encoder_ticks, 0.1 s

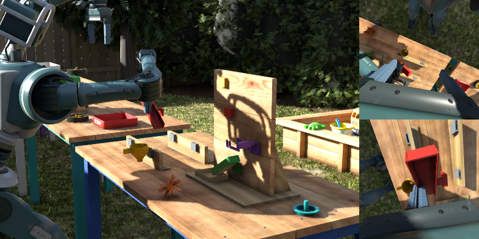R joints 93 29 -77 89 -87 97 -20, 503 -97 225, 5 11 -99, 98 -18 3, 2. L joints 155 3 -115 67 -24 104 -124, 353 -5 498, 0 0 -100, 0 100 0, 110. Torso joints 263. Base. Camera -640 -1823 594, 59 78 -19, 80 -60 -1
3105,2380,1170,3059,1055,3154,1824,2,3817,2086,739,2809,1772,3228,642,110,263,0,0,2048

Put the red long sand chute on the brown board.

3105,2381,1170,3060,1055,3154,1824,0,3817,2085,739,2808,1772,3229,643,110,263,-1,-15,2048
